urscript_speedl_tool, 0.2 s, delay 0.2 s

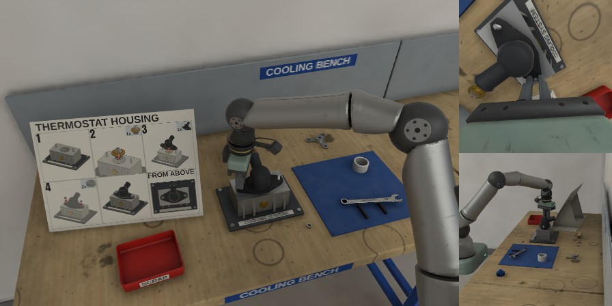R 23 704 684, -1 100 0, -21 0 -98, 12. Camera 1657, -1 66 75, 100 1 0

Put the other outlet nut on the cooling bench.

speedl(in_tool([0.001, 0.000, -0.001, 0.01, 0.00, -2.19]), a=5)
rq_move(255)
